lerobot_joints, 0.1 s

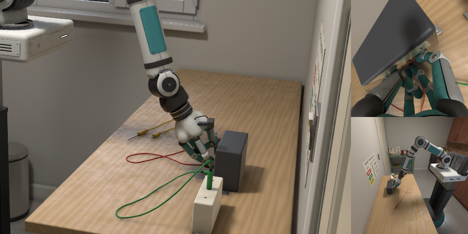R joints 9 56 104 134 19 42, 683 -34 55, 56 15 -82, -83 8 -55, 17, tips 0 29 100, 33 -8 146, 7 6 149, -8 8 148, -32 -8 146. Torso joints 857. Camera 904 -1525 658, -21 93 -31, 97 24 6
{"j1.pos": 8.6, "j2.pos": 56.0, "j3.pos": 104.3, "j4.pos": 133.9, "j5.pos": 18.8, "j6.pos": 42.2, "grip.pos": 11, "thumb_x.pos": 0.0, "thumb_y.pos": 28.5, "thumb_z.pos": 100.0, "index_x.pos": 32.8, "index_y.pos": -7.9, "index_z.pos": 145.8, "middle_x.pos": 6.9, "middle_y.pos": 6.0, "middle_z.pos": 148.5, "ring_x.pos": -8.1, "ring_y.pos": 7.9, "ring_z.pos": 148.3, "little_x.pos": -32.4, "little_y.pos": -7.8, "little_z.pos": 145.7, "t1.pos": 857.4}

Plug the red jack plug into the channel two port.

{"j1.pos": 8.5, "j2.pos": 56.2, "j3.pos": 104.1, "j4.pos": 134.2, "j5.pos": 18.9, "j6.pos": 42.0, "grip.pos": 8, "thumb_x.pos": 0.0, "thumb_y.pos": 28.4, "thumb_z.pos": 100.1, "index_x.pos": 33.8, "index_y.pos": -14.0, "index_z.pos": 147.8, "middle_x.pos": 6.6, "middle_y.pos": 1.8, "middle_z.pos": 147.2, "ring_x.pos": -6.9, "ring_y.pos": 3.7, "ring_z.pos": 147.1, "little_x.pos": -33.4, "little_y.pos": -14.9, "little_z.pos": 147.7, "t1.pos": 857.3}
